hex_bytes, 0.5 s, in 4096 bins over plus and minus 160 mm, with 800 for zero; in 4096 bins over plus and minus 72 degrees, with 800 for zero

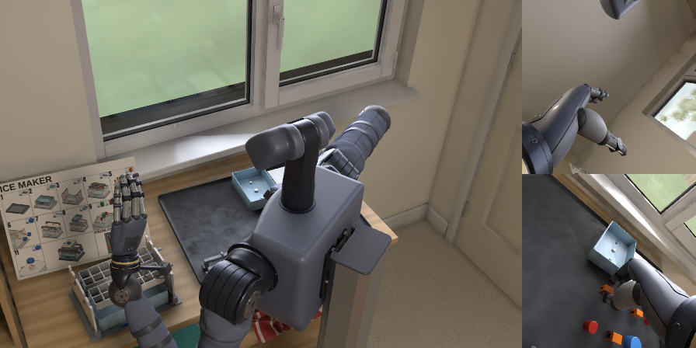R 105 1490 1606, -1 100 0, -42 0 91, 0, tips 15 36 124, 16 59 125, 7 44 65, -10 41 57, -21 41 52. L -272 943 1068, -36 -47 81, -49 83 26, 96, tips 15 12 123, 21 -106 124, 4 -106 125, -13 -107 122, -28 -104 102. Base. Camera 1532, 2 64 77, 100 -3 0

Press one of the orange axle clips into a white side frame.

C6B6D553B7B1855669FFF80080080080080080080280E7E77FE81A7F47FA8127E9800800800800800800000800800800800800800800800800800800800800800800800800800
